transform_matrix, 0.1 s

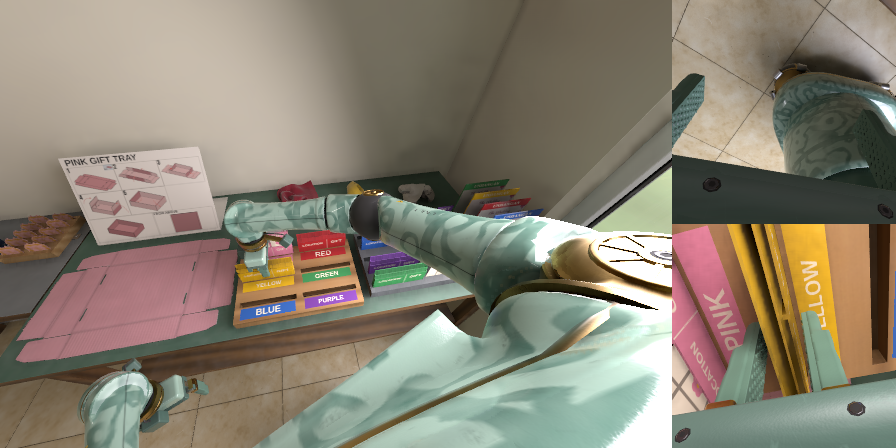R 513 -50 861, -1 0 -100, -93 37 1, 27. L 346 264 736, 0 0 -100, 0 -100 0, 110. Base. Head -32 48. Camera 113 -42 1434, 57 -35 -74, -53 -85 0
right matrix: -0.368 -0.930 -0.008 0.513 -0.930 0.368 0.002 -0.050 0.001 0.008 -1.000 0.861; gripper: 0.027
left matrix: 1.000 0.000 -0.001 0.346 0.000 -1.000 0.000 0.264 -0.001 0.000 -1.000 0.736; gripper: 0.110
base: 0.000 0.000 0.000
head: -0.559 0.837

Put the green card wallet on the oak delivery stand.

right matrix: -0.369 -0.930 -0.006 0.512 -0.930 0.369 0.001 -0.050 0.001 0.006 -1.000 0.878
left matrix: 1.000 0.000 0.000 0.346 0.000 -1.000 0.000 0.264 0.000 0.000 -1.000 0.736
